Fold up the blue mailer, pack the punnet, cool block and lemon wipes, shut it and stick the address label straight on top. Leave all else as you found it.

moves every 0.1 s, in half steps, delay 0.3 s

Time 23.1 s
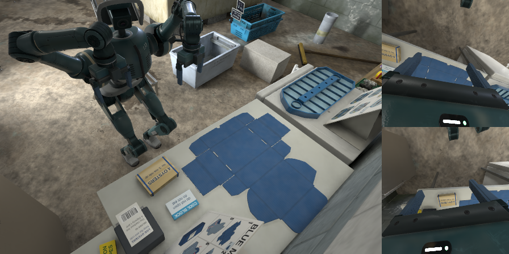C550 R439633398499600500567501575110e368598412 L505639434499600500567501574110e496599507

hold
R500496500 L500496500
R500488500e500488500 L500488500e500488500
R500478500e500476500 L500478500e500476500
R500466500e500466500 L500466500e500464500
R500458500e500460500 L500456500e500460500
R500448500e502454502 L500448500e498458498
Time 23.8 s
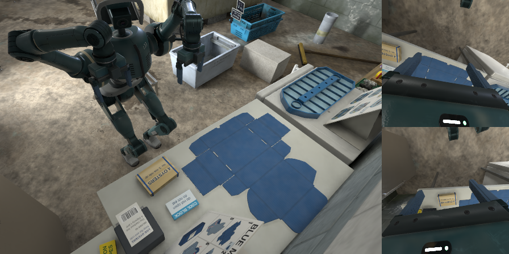C550 R439631398499600500567501575110e368598412 L505637434499600500567501574110e496598507

R500450500e502456502 L500450500e498458498
R500454500e502456500 L500456500e498458500
R500460500e500458500 L500460500e500458500
R500458500e500458500 L500458500e500458500
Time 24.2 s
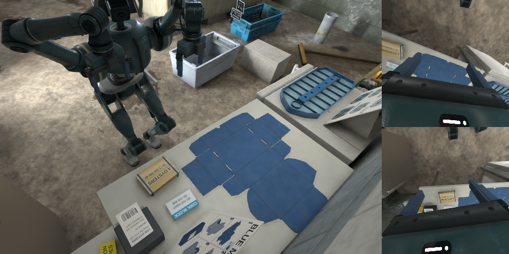C550 R439621398499600500567501575110e368589413 L505627434499600500567501574110e496590507

R500458500e500458500 L500458500e500458500
R500460500e500458500 L500460500e500458500
R500460500e500460500 L500460500e500460500
R500460500e500460500 L500460500e500460500
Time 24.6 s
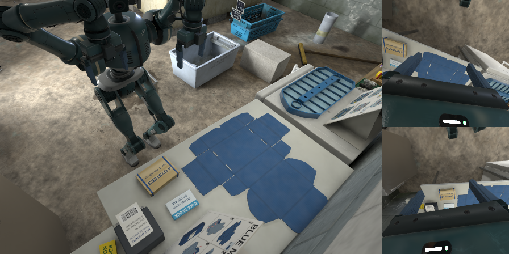C550 R439612398499600500567501575110e368580413 L505618434499600500567501574110e496580507

R500460500e500460500 L500460500e500460500
R500460500e500460500 L500460500e500460500
R500460500e500460500 L500460500e500460500
R500462500e500460500 L500462500e502460500
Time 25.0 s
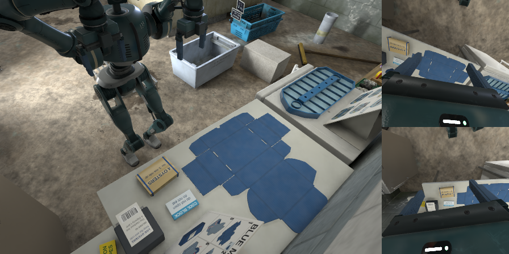C550 R439603398499600500567501575110e369571413 L505609434499600500567501574110e496572507

R500462500e500460500 L500462500e502460500
R500460500e500460500 L500460500e500460500
R500460500e500460500 L500460500e500460500
R500464500e498462498 L500464500e500460500
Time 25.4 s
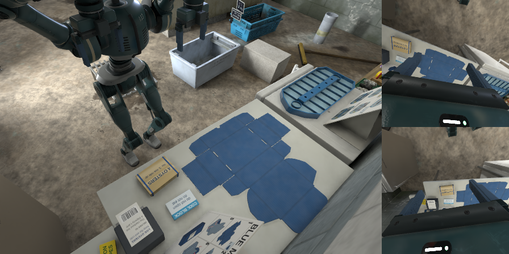C550 R439595398499600500567501575110e369562413 L505600434499600500567501574110e496563507

R500470500e497464496 L500470500e502460502
R500482500e496472498 L500480500e504468502
hold
hold
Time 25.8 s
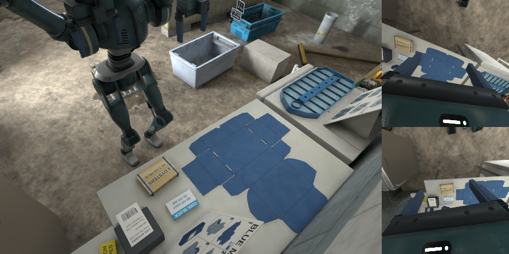C550 R439587398499600500567501575110e368554413 L505592434499600500567501574110e496554507

hold
hold
hold
R500498500 L498500498
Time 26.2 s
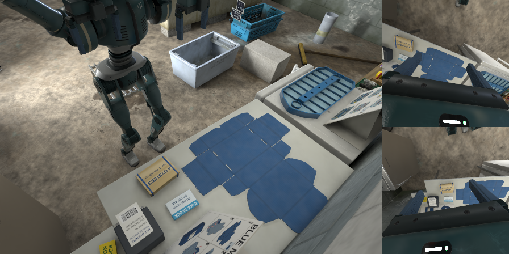C550 R439585398499600500567501575110e368550412 L505591434499600500567501574110e497550508

L497504494498500502500
L492512487495500507500
L484520480493500511500
L477528473488502515500
L470532464485500520500
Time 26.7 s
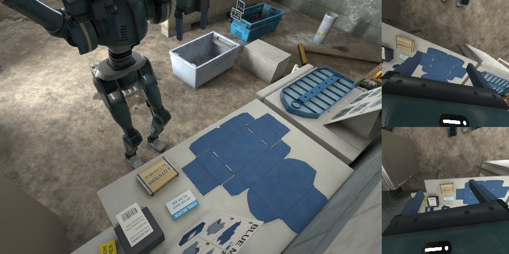C550 R439585398499600500567501575110e368550412 L504591433498600499567502574110e497551507

L463534457483498526500e523518497
L455538452480498530500e525520497
L446536449476494535500e530524500
L440532446475490541500e534530500
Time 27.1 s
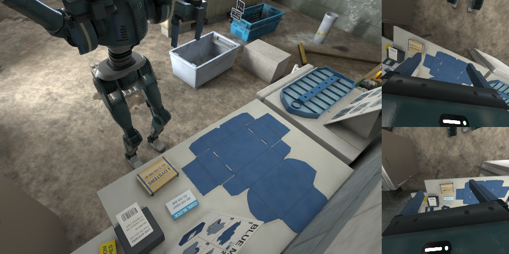C550 R439585398499600500567501575110e368550412 L499597427485598490566517573110e500553507

L436526444476486545500e536536498
L434516444476482549500e538540499
L436508444475478555500e542544501
L442498447479472558500
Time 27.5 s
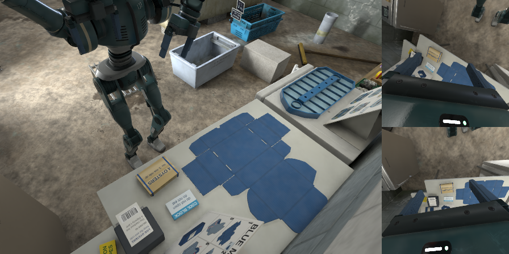C550 R439585398499600500567501575110e368550412 L487605416461588473553546571110e506559506

L452490448483466560500
L466484451486462563500
L482482453490458567500
L499482458494454568500
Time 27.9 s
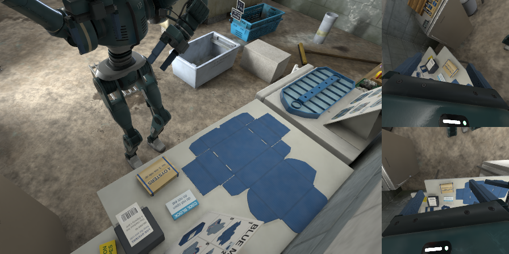C550 R439585398499600500567501575110e368550412 L474606404437560451515571568110e514568506

L517488464500450566500
L532496472506448565500
L547510480510448564500
L558526487517448562500
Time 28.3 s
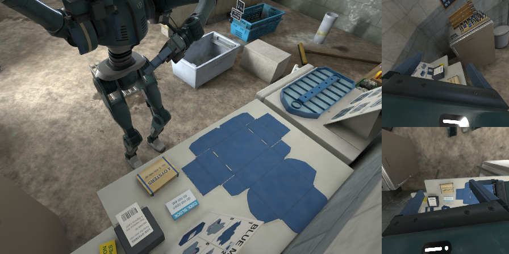C550 R439585398499600500567501575110e368550412 L471602394436525427458568560110e523580507

L567540498521446561500e525562523
L569554508525446557500e521562523
L574570519530448552500e517560522
L577582528532450548500e517556528
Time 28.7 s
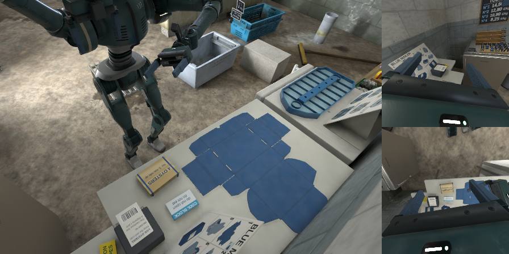C550 R439585398499600500567501575110e368550412 L482605390461509408414532539110e529593511

L576590539537450547500e514548530
L572600551539450543500e512548532
L565602560540454539500e510540531
L560602568540456535500e508536531
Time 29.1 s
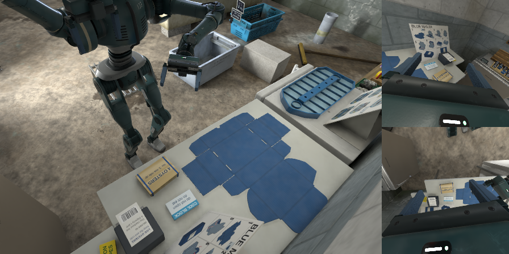C550 R439585398499600500567501575110e368550412 L498621395493523403401490505110e533606516

L552594573541460531500e507530529
L541588576539466527500e505530529
L533580575536468522500e503524525
L526570570532472520500e503522525
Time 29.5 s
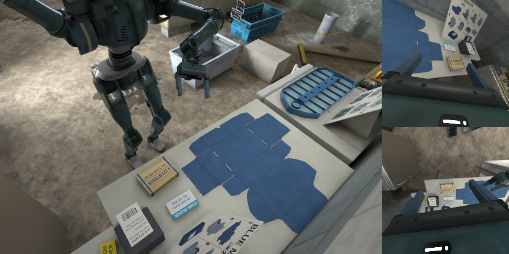C550 R439585398499600500567501575110e368550412 L511643409513551415412467466110e536615523

L517556560528478518500e502516518
L514546554525482513500e502510516
L507534541519486510500e501508510
L505524529513490506500e501506508
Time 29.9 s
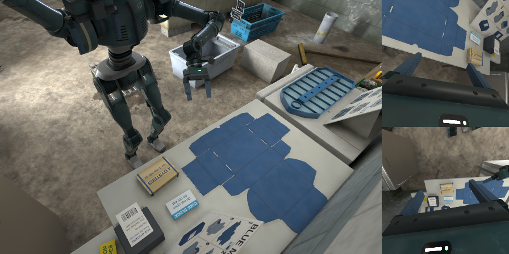C550 R439585398499600500567501575110e368550412 L517659425519573435429465439110e537621529

L502510516508496503500e500506504
Le500502502
L500500500
hold
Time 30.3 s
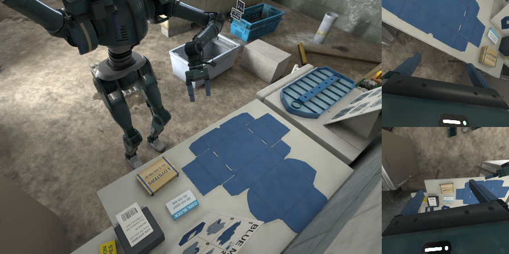C550 R439585398499600500567501575110e368550412 L519666433520582446437469429110e537623532

R500500500
hold
R500500498500502498500 L500500500
R501502494503504494500
R501504490506508487500e482508498
R504506484508512481500e474512499
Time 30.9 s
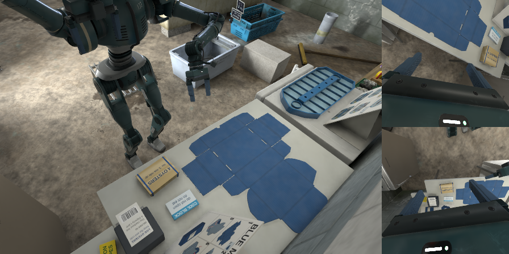C550 R439585398499600500567501575110e368550412 L519666433520582447437469429110e537623532

R507508479511516473500e468516498
R510508471514520467500e458522495
R508508465517524462500e452528494
R511508459519528456500e448536494
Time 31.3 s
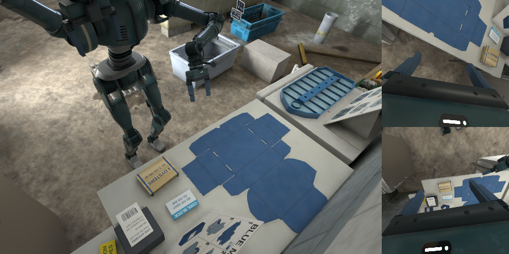C550 R440586396508600503570492571110e365552412 L519666433520582447437469429110e537623532

R514506451524532451500e445544491
R515502443527536447500e445550491
R514500435531540443500e443558491
R513502429533544442500e447568487
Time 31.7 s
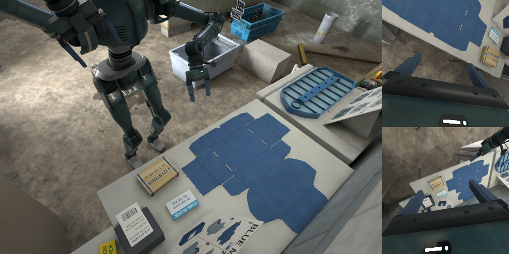C550 R442588389537592512575463555110e355558411 L519666433519582447437469429110e537623532

R512504421538546438500e449576488
R511510413542548439500e457582487
R509518406547550441500e466590484
R510530404551550444500e476590483
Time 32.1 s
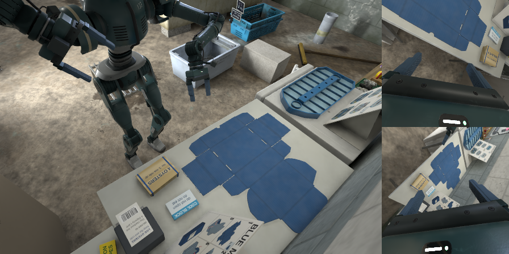C550 R445588376574566513563425521110e343570408 L519666433520582447437469429110e537623532

R509544406553550446500e488592480
R515562411556550452500
R522580420559548459500
R530596433561544465500
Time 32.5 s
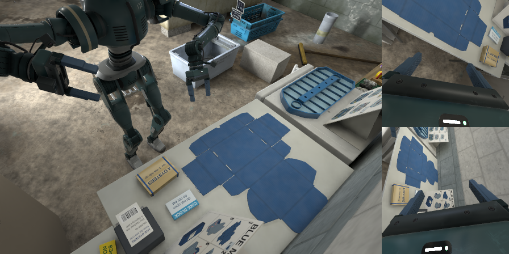C550 R447592356597525497523407473110e336589405 L519666433520582447437469429110e537623532

R540612451562540471500
R550616470559538479500
R556616489556534487500e547560478
R560618505556530491500e555560479
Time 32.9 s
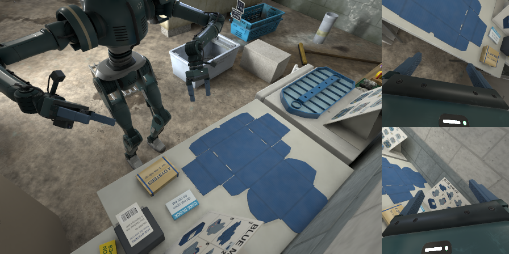C550 R451608339595502468479427435110e338609400 L519666433520582447437469429110e537623532

R558624519553526496500e557554481
R557604529546524500500e557542483
R553592541542520503500e558536485
R551582546536518504500e554530488
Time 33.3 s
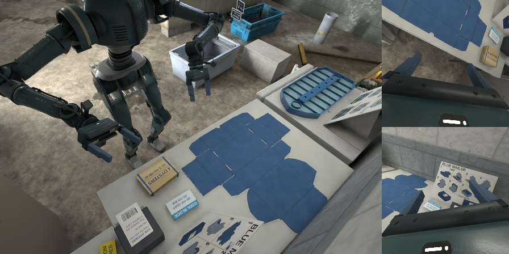C550 R463633336584509447453464419110e348624395 L519666433520582447437469429110e537623532

R543570546528514505500e550524490
R537560545524512505500e545518491
R527546540519510506500e539512493
R522536535515508506500e531508496
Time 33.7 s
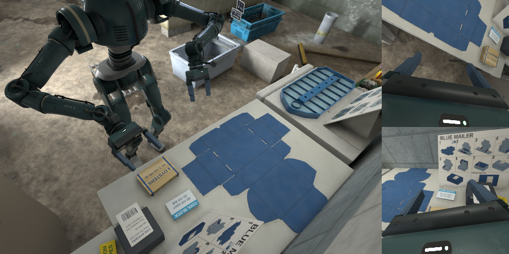C550 R475654344575527440441489420110e360632392 L519666433520582447437469429110e537623532

R515526526511506505500e525506497
R510518517e516504498
R505508509
R502502502502500500500
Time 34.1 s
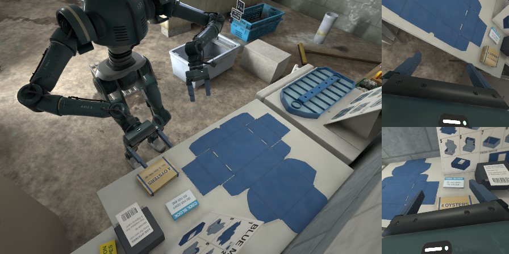C550 R481664352569539439435499424110e369635391 L519666433520582447437469429110e537623532

hold
R500500500
hold
R507502511509500509460 L500500500500500500460
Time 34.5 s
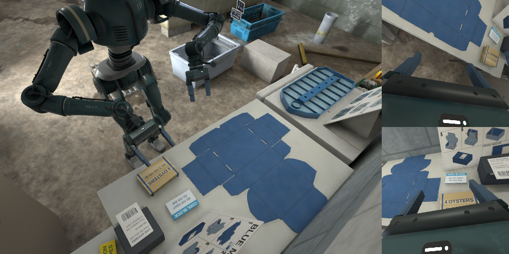C550 R483667355568542440434500425110e371636390 L519666433520582447437469429110e537623532

R522508531527502529460 L500500500500500500460
R536512553541500547460 L500500500500500500460
R542514566550500556460 L500500500500500500460
R540512569551500559460 L500500500500500500460
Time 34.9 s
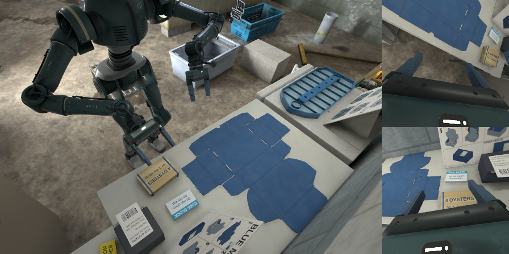C550 R484667356565549442433501426102e372635390 L519666433520582447437469429100e537623532

R540508571553500559460 L500500500500500500460
R532506564548500552460 L502500500500500500461
R517502540529500530500
R504500513509500509500
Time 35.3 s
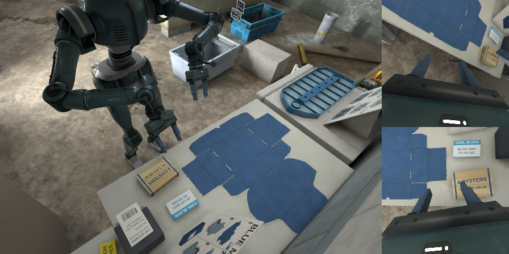C550 R492670370537587467433500426066e394629387 L519666433520582447437469429064e537623532

hold
R498500498 L498500500
B501501500
B507504497
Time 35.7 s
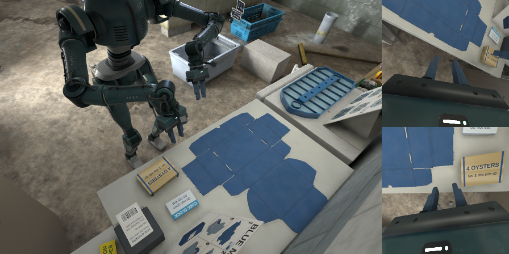C550 R496671377519597483434500425030e411626390 L519666433520582447437469429030e537623532

B516510494
B526516490
B535522486
B543527483
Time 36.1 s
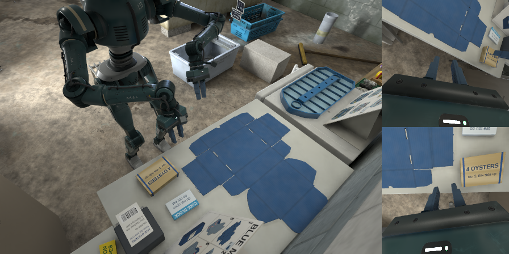C550 R497670376520596483433500426030e412626390 L520665432520582447436469429030e538623531

B549530481
B553532479
B556534478
B557535478
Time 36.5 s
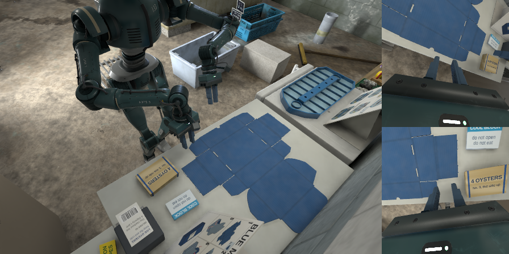C550 R509671369519597482430500429030e423626387 L535666424517582446433469432030e555623524

B556534478
B552531479
B546528482
B539524485
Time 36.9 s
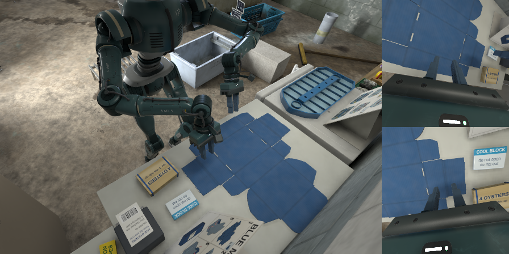C550 R528671358517597481425500433030e442626381 L557666411514582445429469437030e582623509

B531519488
B522513491
B512508495
hold
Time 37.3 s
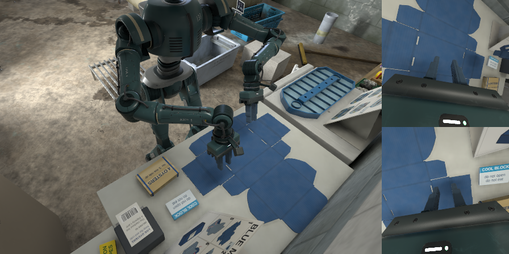C550 R541671348516597480422500437030e458626375 L574666399510582444426469440030e605623495

hold
hold
hold
hold
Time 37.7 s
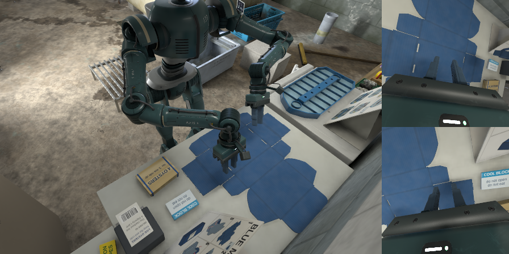C550 R544671345516597480421500438030e463626373 L577666397510582444425469441030e612623491

hold
hold
R503526492 L491530479496500503470
R508550487 L479558457491500505500
R508564483502500502500 L474572448489498507500
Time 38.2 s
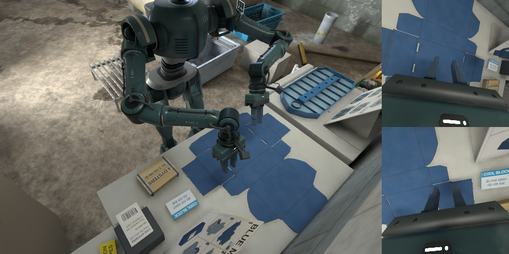C550 R544671345516597480421500438030e463626374 L577666397510582444425469441030e612623491

R508560483 L476570449487498506500
R508558485502502500500 L476570453487498506500
R510560487 L477570455489498507500
R505566491 L486572470493500505500
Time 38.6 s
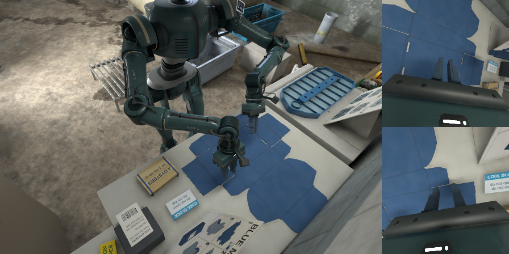C550 R545679343516597480421500438030e465629375 L574675389508580440427464442007e609630487

R502568496 L495572489
R500554500 L500556500
R500534500 L500536502
R500514500 L500516502
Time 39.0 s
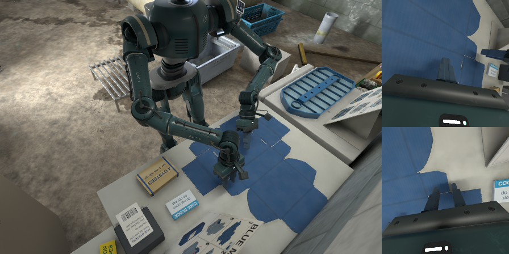C550 R547693340515597481421501439030e469634377 L569691380505576435429456444000e602640482

hold
R498508500500500502500
hold
R498508500502500500500
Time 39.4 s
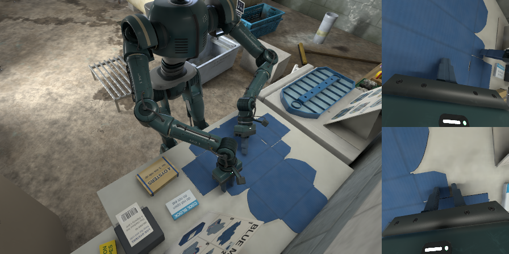C550 R547700340516597481421501439030e470637379 L569698380505575434429456445000e600643483

R498506500507500493500
R500504502512500485500
R503502504509500489500
R507502509
